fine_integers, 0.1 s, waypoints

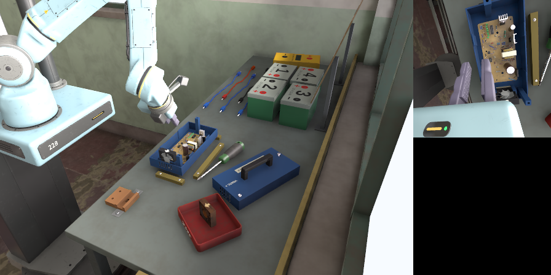R 456 162 105, 1 50 -87, 100 -2 0, 18. Camera 916 -495 582, -39 73 -56, 89 45 -4
45624,16191,10462,-19519,-19090,-5266,1833

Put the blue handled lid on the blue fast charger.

44265,16120,8493,-19458,-19133,-5186,1833
